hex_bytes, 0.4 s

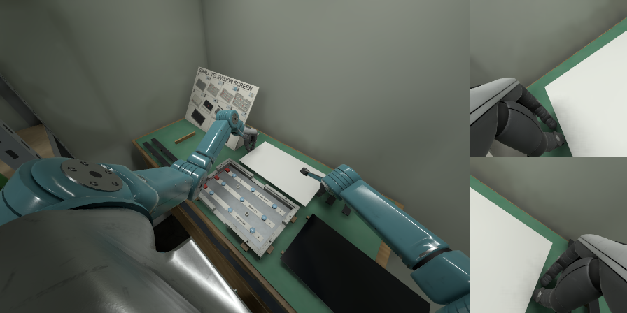R 316 523 364, -8 99 12, 76 -2 65, 1, tips 15 35 124, 16 59 125, 6 44 74. L 74 522 609, 12 99 -8, -66 2 -75, 2, tips 15 -35 124, 16 -59 125, 6 -44 75. Base. Head 45 43. Camera 554, 0 69 73, 100 0 0

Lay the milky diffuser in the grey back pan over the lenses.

8607F4811800800800FD580080080080080080080080080086F80C819800800800FB4800800800800800800800800800800800800800800
